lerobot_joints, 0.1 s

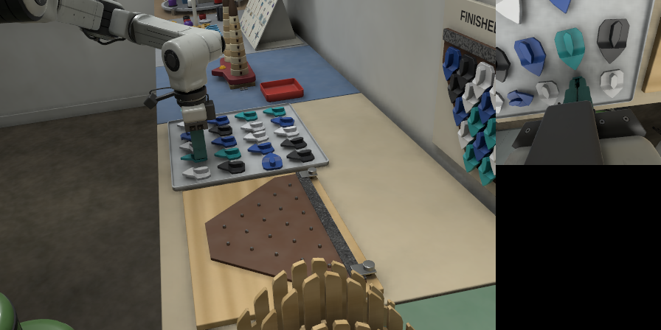R joints -78 72 109 125 -63 -85 -51, 651 59 828, 0 0 -100, -1 -100 0, 6. Torso joints 436. Base. Camera 627 -957 1334, 11 87 -48, 98 -18 -10
{"j1.pos": -77.6, "j2.pos": 71.7, "j3.pos": 108.7, "j4.pos": 125.0, "j5.pos": -62.9, "j6.pos": -85.1, "j7.pos": -51.1, "grip.pos": 7, "t1.pos": 435.6, "forward.pos": 0.0, "left.pos": 0.0, "turn_left.pos": 0.0}

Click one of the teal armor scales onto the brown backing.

{"j1.pos": -75.3, "j2.pos": 72.4, "j3.pos": 105.5, "j4.pos": 127.2, "j5.pos": -65.2, "j6.pos": -88.1, "j7.pos": -54.2, "grip.pos": 0, "t1.pos": 435.7, "forward.pos": 0.0, "left.pos": 0.0, "turn_left.pos": 0.0}
